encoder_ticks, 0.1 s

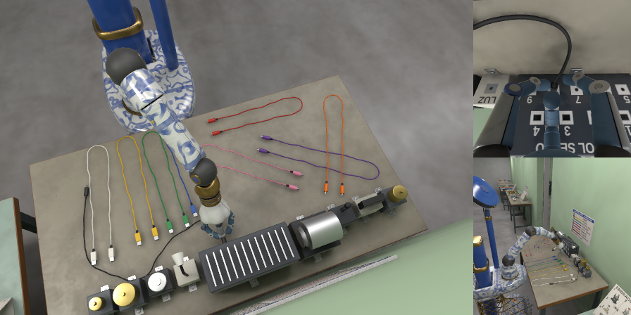R joints 0 33 20 92 -40 28 -16, 681 119 50, 55 0 -83, 42 86 28, 24, tips 0 -12 142, 24 14 146, 18 -10 95. Torso joints 403. Base. Camera 863 78 1086, -37 15 -92, 33 94 2
2053,2421,2271,3100,1598,2367,1866,24,0,-12,142,24,14,146,18,-10,95,403,0,0,2048

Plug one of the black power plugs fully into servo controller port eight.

2053,2422,2271,3099,1598,2367,1865,16,0,-5,142,15,9,146,18,-11,95,403,0,0,2048
